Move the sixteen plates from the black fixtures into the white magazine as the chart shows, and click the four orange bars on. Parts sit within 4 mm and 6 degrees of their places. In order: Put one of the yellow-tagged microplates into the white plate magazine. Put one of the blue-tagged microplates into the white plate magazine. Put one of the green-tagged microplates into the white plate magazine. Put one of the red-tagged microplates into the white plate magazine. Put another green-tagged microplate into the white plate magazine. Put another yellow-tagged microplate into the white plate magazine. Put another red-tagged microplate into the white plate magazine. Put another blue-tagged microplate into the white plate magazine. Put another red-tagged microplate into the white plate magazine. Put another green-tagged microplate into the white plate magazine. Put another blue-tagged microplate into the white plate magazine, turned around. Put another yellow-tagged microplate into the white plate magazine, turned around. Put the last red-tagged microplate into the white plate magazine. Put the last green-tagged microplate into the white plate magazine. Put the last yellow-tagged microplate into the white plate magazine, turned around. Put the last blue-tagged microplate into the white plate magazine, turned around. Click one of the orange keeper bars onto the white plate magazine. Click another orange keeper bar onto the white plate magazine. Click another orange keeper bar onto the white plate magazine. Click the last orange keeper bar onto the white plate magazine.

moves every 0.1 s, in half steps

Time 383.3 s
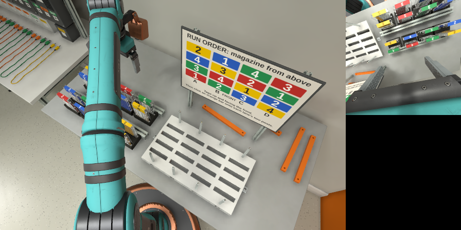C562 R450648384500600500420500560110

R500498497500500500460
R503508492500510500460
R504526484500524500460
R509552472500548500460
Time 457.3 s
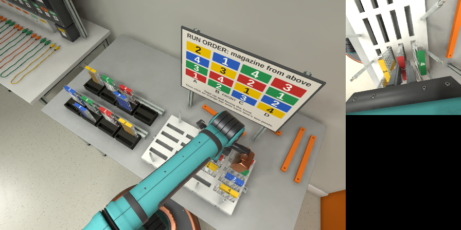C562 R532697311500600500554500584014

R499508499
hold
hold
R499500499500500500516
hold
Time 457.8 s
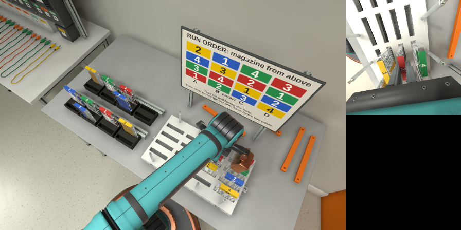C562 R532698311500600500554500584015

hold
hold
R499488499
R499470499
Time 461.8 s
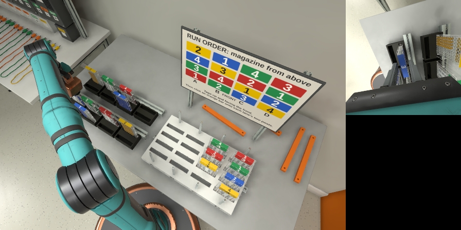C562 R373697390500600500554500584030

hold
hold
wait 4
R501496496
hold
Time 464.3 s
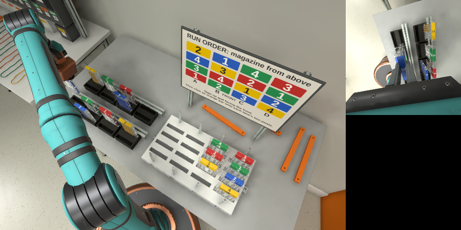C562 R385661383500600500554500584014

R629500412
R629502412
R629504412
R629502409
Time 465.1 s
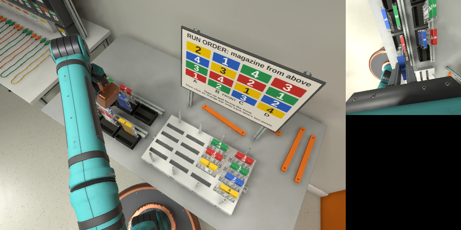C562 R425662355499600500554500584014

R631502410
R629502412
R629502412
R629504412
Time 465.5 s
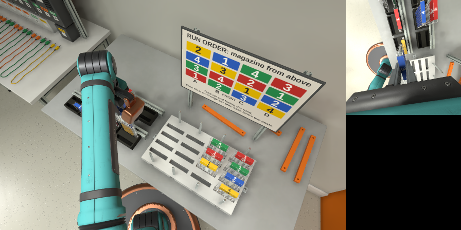C562 R448663340499600500554500584014

R628506410
R626506412
R624506415500500497500
R621508417
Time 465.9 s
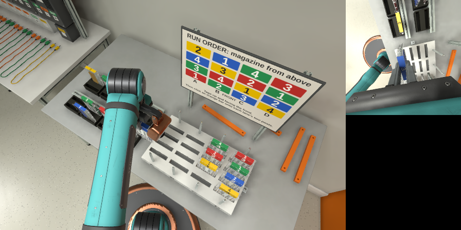C562 R468664326499600500554500584014

R618510420
R615512423
R612514426
R609518426
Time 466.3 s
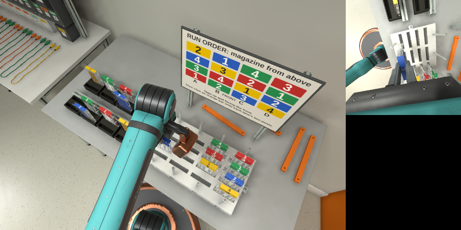C562 R486666314499600501554500584014

R608522427
R607528429
R607534429
R607544429
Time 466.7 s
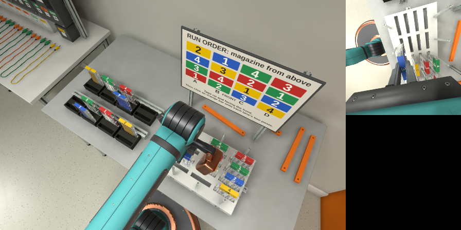C562 R503671302499600501554500584014

R599558433
R590576440
R570582454
R544576471
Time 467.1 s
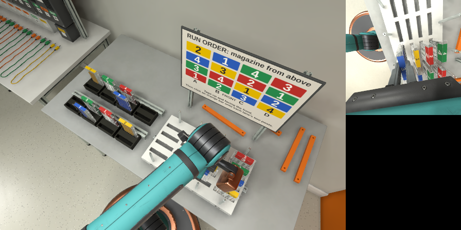C562 R517682292499600501554500584014

R524554485
R510532493
hold
hold
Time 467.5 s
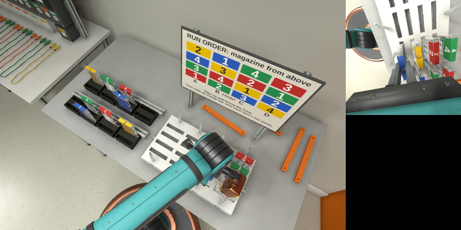C562 R520689291500600500554500584014

R500498500
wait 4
R499500501
hold
hold
hold
R499500501
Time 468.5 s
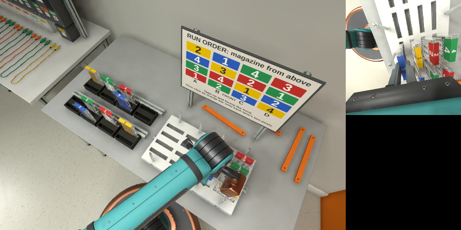C562 R520689291500600500554500584014

R499504501
R497512503
R497518500
R499530499
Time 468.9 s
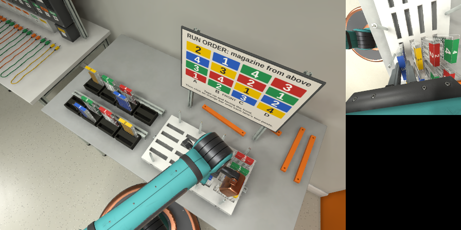C562 R520691291500600500554500584014

R499540499
R499540499
R500532500
R499518499
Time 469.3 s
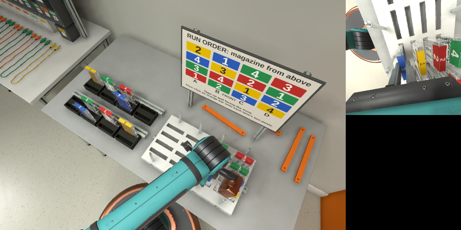C562 R520697291500600500554500584014

hold
hold
hold
R500500500500500500516
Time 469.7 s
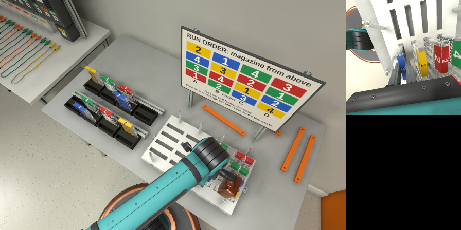C562 R520698291500600500554500584014

hold
hold
hold
R499494499
R499476499
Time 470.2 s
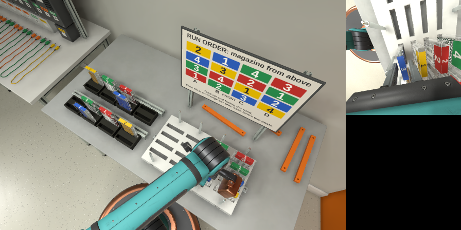C562 R520698291500600500554500584030

R497454503
R484436518
R467432538
R446444565
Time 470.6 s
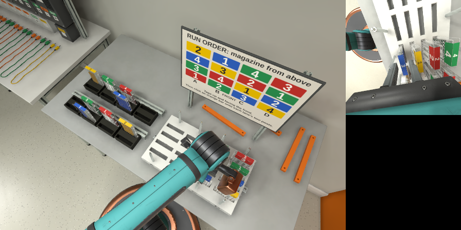C562 R518690294500600500554500584030

R430460583
R420478596
R414488601
R409494607
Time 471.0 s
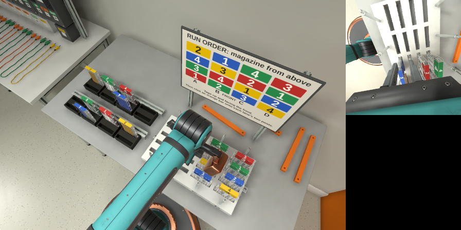C562 R508685305501600500554500584030

R404496611
R402496614
R400496615
R400496615
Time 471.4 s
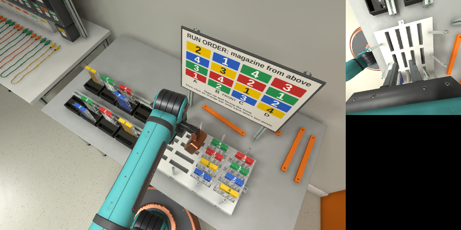C562 R494684323501600499554500584030

R399496617
R400496618
R399496617
R400498618
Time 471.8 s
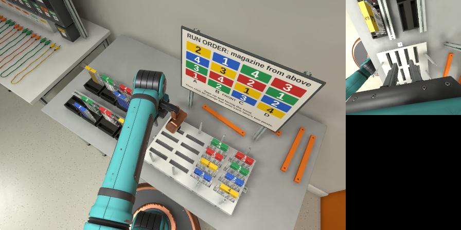C562 R477684344501600499554500584030

R399500617
R400502615
R400504615
R400508615
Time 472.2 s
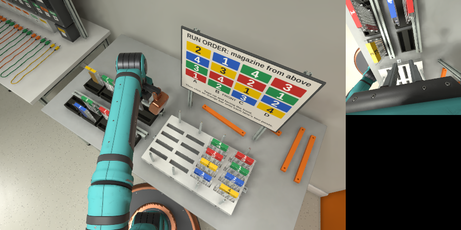C562 R462684362501600500554500584030

R402514617
R403522615
R406532610
R420550593
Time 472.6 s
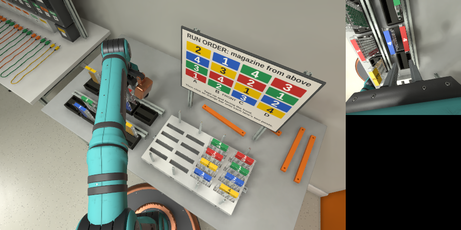C562 R448686378501600500554500584030

R439564569
R463566542
R483556520
R494536506
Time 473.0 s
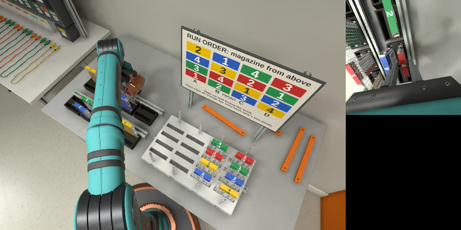C562 R439697390500600499554500584030

hold
hold
hold
hold
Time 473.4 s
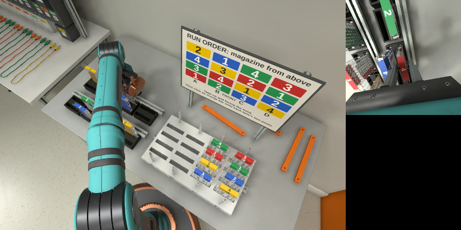C562 R439699390500600500554500584030

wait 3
R501498496
hold
R501496496
hold
hold
R500498497501500501471
hold
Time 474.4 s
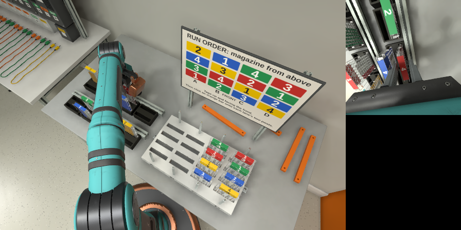C562 R439699390500600500554500584019

hold
R500498497500500500500
R501486499
R501464499
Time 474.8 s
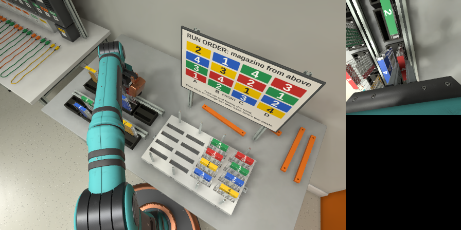C562 R439699390500600500554500584014

R503432494
R506398492
R511374483
R523364472
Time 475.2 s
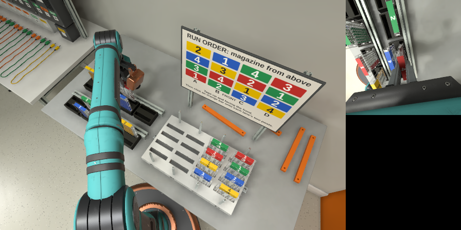C562 R440683389500600500554500584014

R537372455
R553386437
R568408418
R581430406
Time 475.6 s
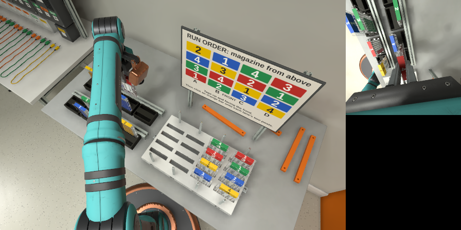C562 R446668381500600500554500584014

R590458397
R594480393
R596496389
R596510389
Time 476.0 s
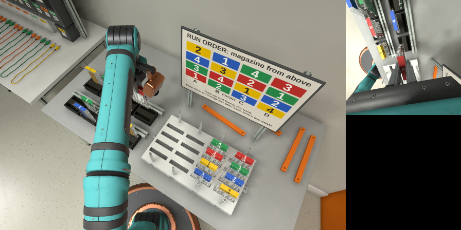C562 R463663363499600500554500584014

R596520389
R594526390
R594532390
R593536392
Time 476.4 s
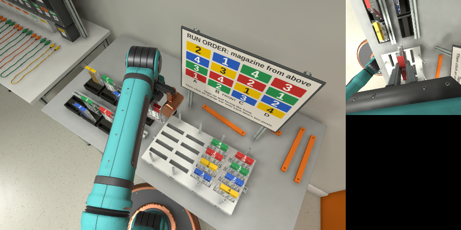C562 R477667346499600501554500584014

R594540393
R593542395
R591546396
R590552397
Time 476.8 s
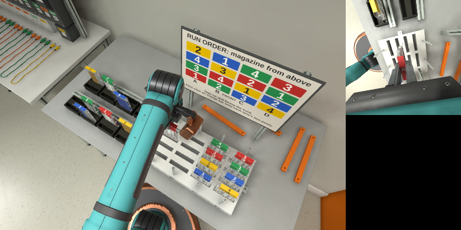C562 R492674329499600501554500584014

R584560403
R576568411
R558568431
R537562455
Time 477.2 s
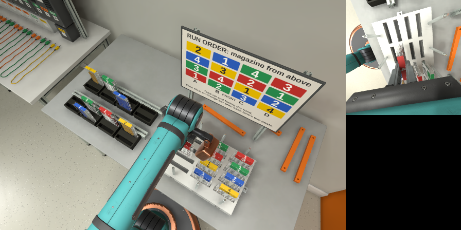C562 R503684316499600501554500584014

R520546478
hold
hold
R500502497
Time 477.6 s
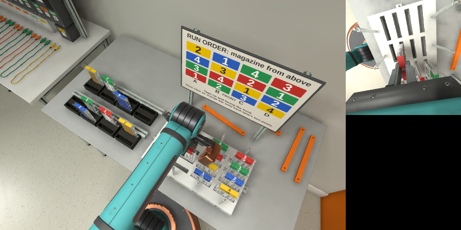C562 R505689315500600500554500584014

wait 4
R499500501
hold
hold
R497498500
hold
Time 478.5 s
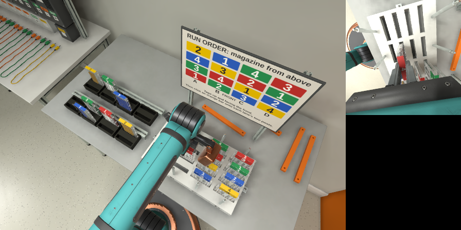C562 R505689315500600500554500584014

hold
hold
R499508499
R497522500
R497536500
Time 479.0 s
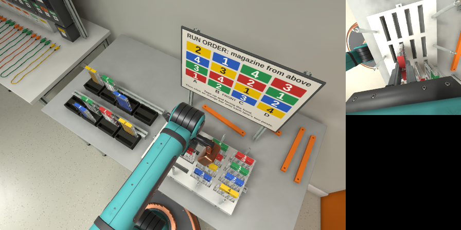C562 R504690315500600500554500584014

R497544500
R499542499
R500532500
R499520499
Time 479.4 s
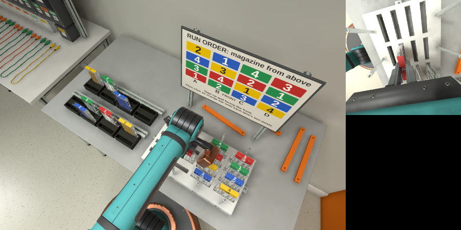C562 R504697315500600500554500584014

hold
hold
hold
R500500500500500500516
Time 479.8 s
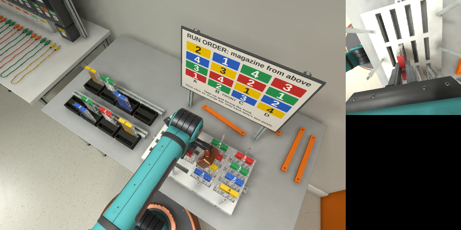C562 R504698315500600500554500584014

hold
hold
hold
R499488499
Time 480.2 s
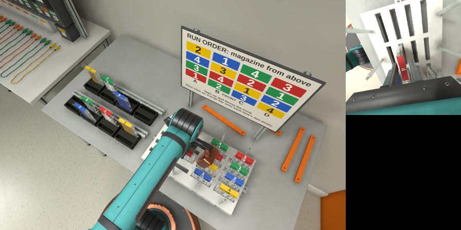C562 R504698315500600500554500584030

R499468499
R489450508
R472436525
R447440549
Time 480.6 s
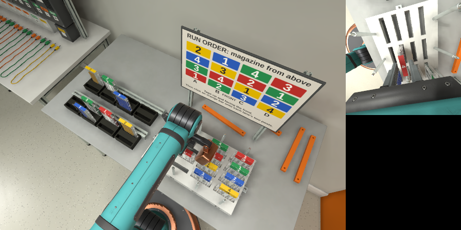C562 R502691317500600500554500584030

R426448573
R409464590
R399476600
R395486604
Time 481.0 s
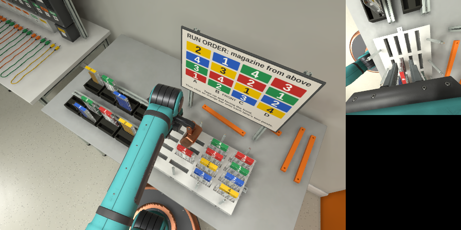C562 R489685331501600500554500584030

R393492602
R393494602
R393496602
R392496604
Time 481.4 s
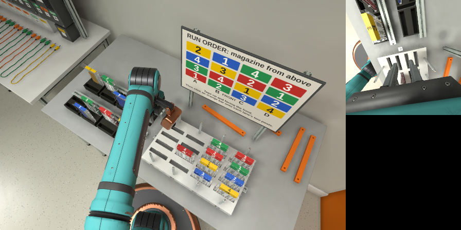C562 R475684345501600500554500584030

R392496604
R392496604
R392496604
R393498602
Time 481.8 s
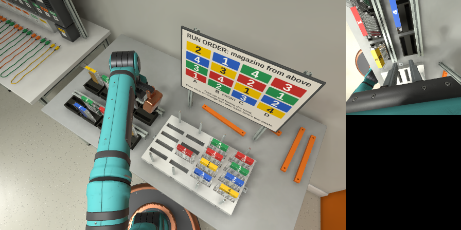C562 R456684364501600500554500584030

R393500602
R393502602
R395504604
R395508604
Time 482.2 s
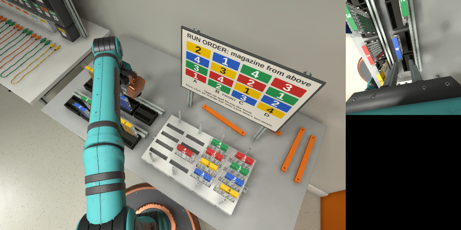C562 R440684380501600500554500584030

R395510604
R395518601
R397526598
R409542587
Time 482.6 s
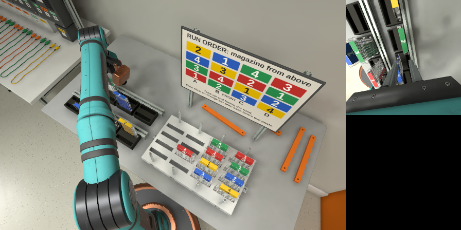C562 R423687397501600500554500584030

R427558569
R453564546
R474560522
R490544510
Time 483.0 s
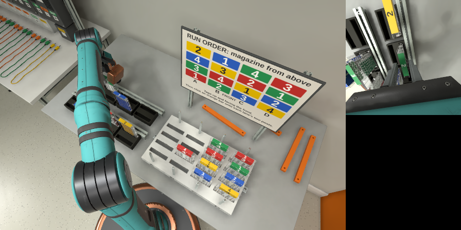C562 R416697405500600500554500584030

R497524500
hold
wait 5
R503496497
hold
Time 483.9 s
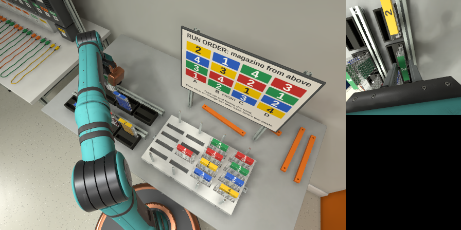C562 R415699405500600500554500584030

hold
R501496496500500500471
hold
hold
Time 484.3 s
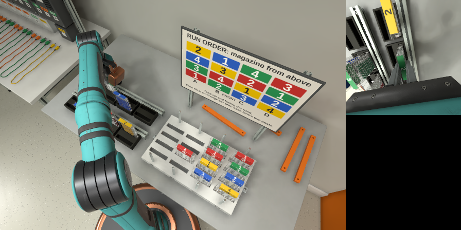C562 R416699405500600500554500584014

hold
R500484497
R500462497
R501430496
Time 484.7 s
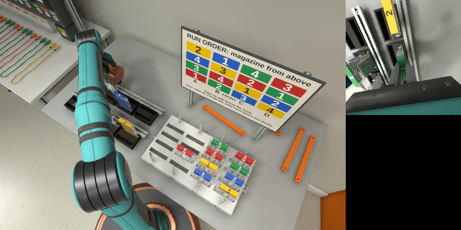C562 R416698405500600500554500584014

R506394492
R516372479
R527362465
R541368448
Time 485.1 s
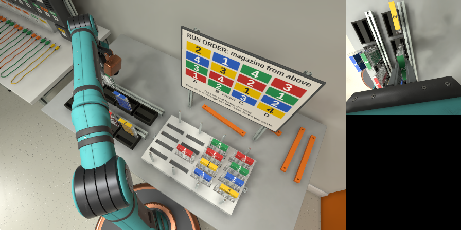C562 R417680402500600500554500584014

R554382432
R567400417
R577418404
R587436395
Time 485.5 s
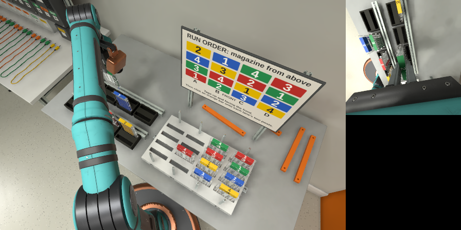C562 R429662389500600500554500584014

R591452390
R594466388
R594478385
R596486383
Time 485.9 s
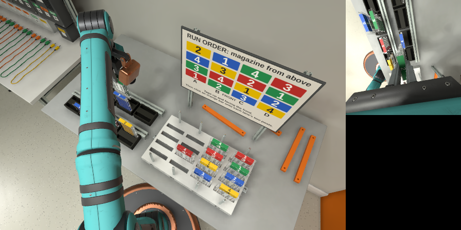C562 R443657372499600500554500584014

R596494383
R596500383
R596506383
R597508382
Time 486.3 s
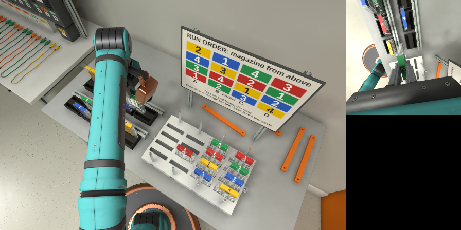C562 R456657356499600500554500584014

R597510382
R596510383
R596510383
R594512385
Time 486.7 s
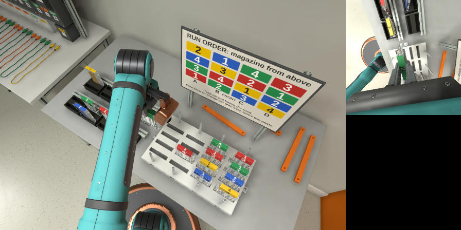C562 R473659335499600500554500584014

R594516385
R594524388
R591538390500500497500
R584558397
